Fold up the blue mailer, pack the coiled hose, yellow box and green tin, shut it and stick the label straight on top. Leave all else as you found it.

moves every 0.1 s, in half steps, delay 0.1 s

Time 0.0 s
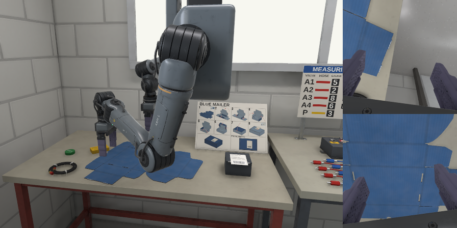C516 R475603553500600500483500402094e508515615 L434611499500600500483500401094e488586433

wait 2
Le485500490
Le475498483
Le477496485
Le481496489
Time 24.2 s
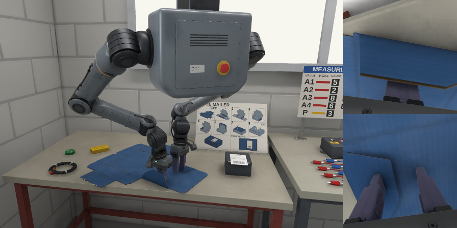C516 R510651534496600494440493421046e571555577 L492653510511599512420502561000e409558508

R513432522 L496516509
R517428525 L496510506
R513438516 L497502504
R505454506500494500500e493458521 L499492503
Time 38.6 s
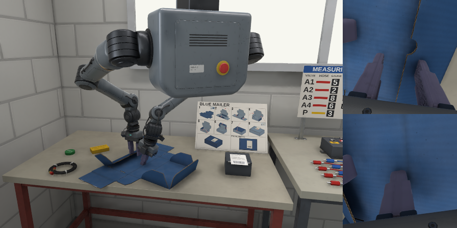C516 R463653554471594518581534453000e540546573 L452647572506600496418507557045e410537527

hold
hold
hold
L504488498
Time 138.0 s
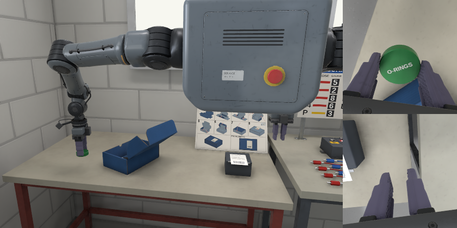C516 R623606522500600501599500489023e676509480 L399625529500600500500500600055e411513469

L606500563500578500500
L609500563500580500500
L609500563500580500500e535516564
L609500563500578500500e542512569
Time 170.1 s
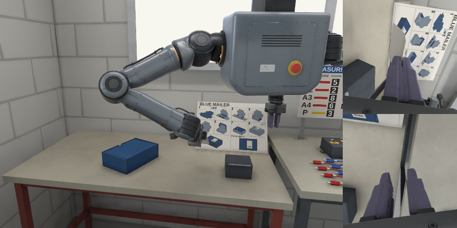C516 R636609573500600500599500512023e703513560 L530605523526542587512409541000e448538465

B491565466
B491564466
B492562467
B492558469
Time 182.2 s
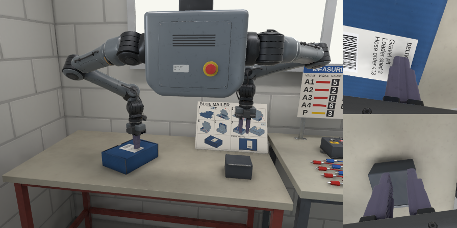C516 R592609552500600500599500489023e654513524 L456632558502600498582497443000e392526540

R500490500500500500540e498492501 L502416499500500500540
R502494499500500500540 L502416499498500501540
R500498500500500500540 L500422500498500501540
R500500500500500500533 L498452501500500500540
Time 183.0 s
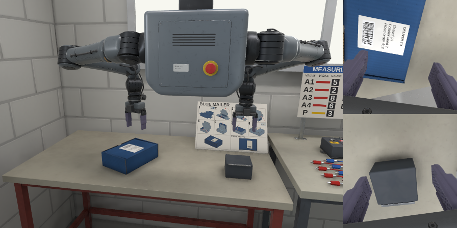C516 R592606552500600500599500489094e654511525 L456604558502600499582498443094e388516538

hold
hold
hold
hold
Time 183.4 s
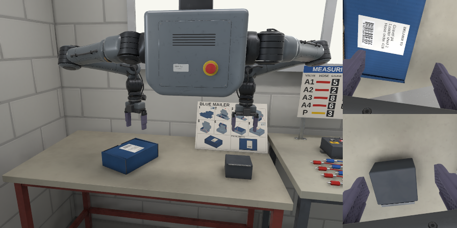C516 R592606552500600500599500489094e654511525 L456604558502600498582498443094e388516538

hold
hold
hold
hold
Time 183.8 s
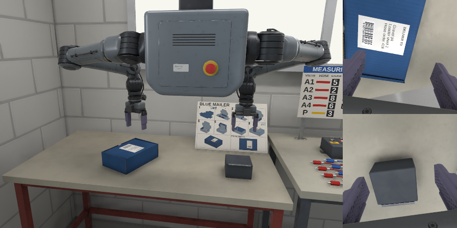C516 R592606552500600500599500489094e654511525 L456604558502600498582498443094e388516538

done
